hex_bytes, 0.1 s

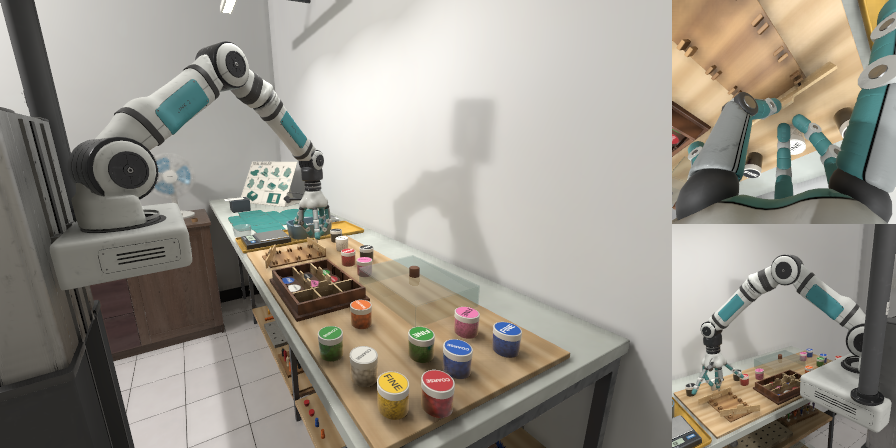R -87 315 1119, 0 100 0, 90 0 43, 23, tips 0 -19 147, 113 -37 129, 11 16 146, -12 16 147, -113 -37 129. Base. Camera 1264, -1 25 97, 100 4 0

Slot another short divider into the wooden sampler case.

80E804809800800800DAF800800800800800800800800800800800800800800800800800800
